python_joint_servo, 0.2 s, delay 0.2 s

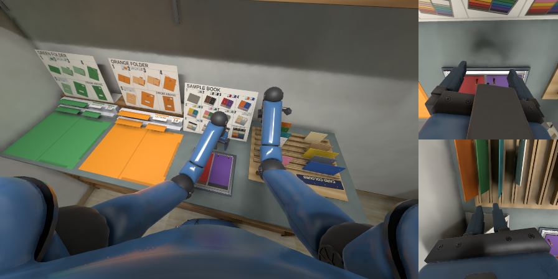R joints 3 38 84 -9 -111 -94, 661 -278 136, 18 -16 -97, -98 4 -19, 22. L joints -27 29 87 -2 -112 6, 551 -18 63, 8 -1 -100, -36 -93 -2, 94. Torso joints 655. Base. Camera 103 4 731, 58 3 -81, 6 -100 0
right.servo_j([0.051, 0.664, 1.467, -0.159, -1.936, -1.641])
right.gripper.move(0.022)
left.servo_j([-0.473, 0.501, 1.526, -0.029, -1.951, 0.097])
left.gripper.move(0.094)
torso.move(0.655)
base.move(0.000, 0.000, 0.000)

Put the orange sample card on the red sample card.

right.servo_j([0.072, 0.951, 0.915, -0.238, -1.853, -1.549])
left.servo_j([-0.473, 0.501, 1.527, -0.029, -1.952, 0.097])
base.move(0.000, 0.000, 0.001)
